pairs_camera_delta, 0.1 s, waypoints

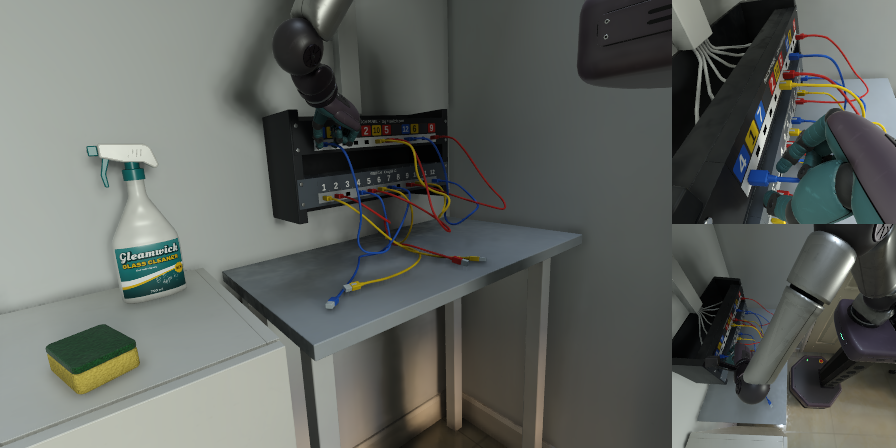R -16 -170 742, -27 59 76, 89 -15 43, 10, tips 15 29 125, 15 64 126, 6 44 74, -10 41 65, -21 39 60. Base. Camera 1031, -8 -98 -20

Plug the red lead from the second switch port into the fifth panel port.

position x=+0 y=-1 z=-1 grip=-1 thumb thumb_x=+0 thumb_y=+1 thumb_z=+0 index index_x=+1 index_y=+0 index_z=+0 middle middle_x=+0 middle_y=+0 middle_z=+0 ring ring_x=+0 ring_y=+0 ring_z=+0 little little_x=+0 little_y=+0 little_z=-1 | base forward=+0 left=+0 turn_left=+0.0
